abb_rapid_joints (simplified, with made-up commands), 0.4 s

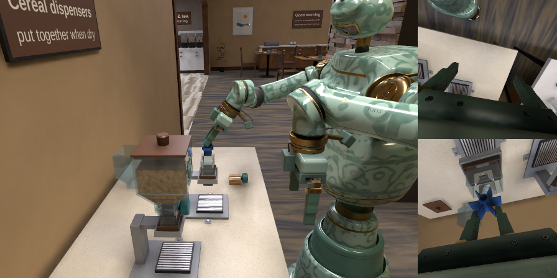R joints 77 11 -70 99 80 -125 117, 546 -2 1018, 57 0 -82, 0 100 0, 32. L joints 33 93 -19 131 134 -114 78, 324 391 1038, 0 0 -100, 0 100 0, 110. Torso joints 329. Base. Camera 484 886 1375, 6 -93 -37, -100 -5 -3
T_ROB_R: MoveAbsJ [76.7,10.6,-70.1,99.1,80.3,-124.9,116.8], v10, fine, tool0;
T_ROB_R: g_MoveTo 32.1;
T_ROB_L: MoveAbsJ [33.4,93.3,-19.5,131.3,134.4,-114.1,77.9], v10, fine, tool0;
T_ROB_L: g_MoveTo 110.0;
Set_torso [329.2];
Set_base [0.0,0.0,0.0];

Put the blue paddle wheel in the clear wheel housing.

T_ROB_R: MoveAbsJ [76.2,9.6,-70.6,97.8,78.9,-124.0,116.3], v20, fine, tool0;
T_ROB_R: g_MoveTo 22.2;
Set_base [0.2,0.0,0.0];
